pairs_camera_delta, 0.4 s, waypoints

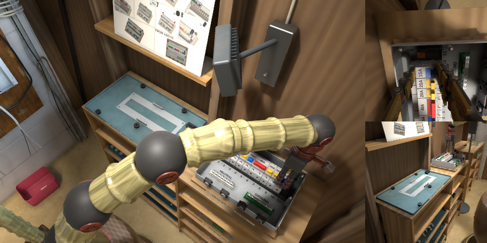R 351 190 887, 2 61 79, -62 63 -47, 43. Base. Camera 919, -1 -61 -79

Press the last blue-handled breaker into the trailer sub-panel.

position x=+0 y=-3 z=-3 grip=+10 | base forward=+0 left=+0 turn_left=+0.0
